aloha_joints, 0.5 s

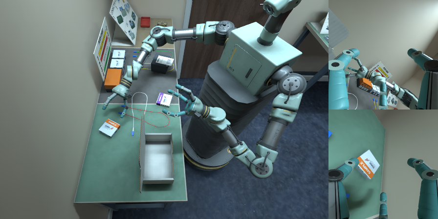R joints 73 46 -93 77 60 -11 87, 736 -238 957, 79 43 -43, 60 -64 47, 122, tips 0 -69 147, 59 35 147, -59 35 147. L joints 45 33 -67 130 -30 -43 -88, 494 -27 1163, 67 -66 35, -30 18 94, 122, tips 0 69 146, 59 -34 147, -59 -34 147. Torso joints 403. Base. Camera 786 352 1774, -31 -46 -83, -86 51 4
[0.788, 0.576, -1.167, 2.270, -0.523, -0.752, -1.538, 0.86, 0.000, 0.069, 0.146, 0.059, -0.034, 0.147, -0.059, -0.034, 0.147, 1.279, 0.798, -1.615, 1.343, 1.051, -0.193, 1.517, 0.86, 0.000, -0.069, 0.147, 0.059, 0.035, 0.147, -0.059, 0.035, 0.147, 0.403, 0.000, 0.000, 0.000]

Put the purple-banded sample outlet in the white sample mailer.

[0.770, 0.276, -1.300, 2.246, 0.168, -1.367, -1.635, 0.86, 0.000, 0.069, 0.146, 0.060, -0.035, 0.147, -0.060, -0.035, 0.147, 1.377, 0.721, -1.775, 1.261, 1.440, -0.167, 1.224, 0.86, 0.000, -0.069, 0.147, 0.060, 0.035, 0.147, -0.060, 0.035, 0.147, 0.401, 0.000, 0.000, 0.000]
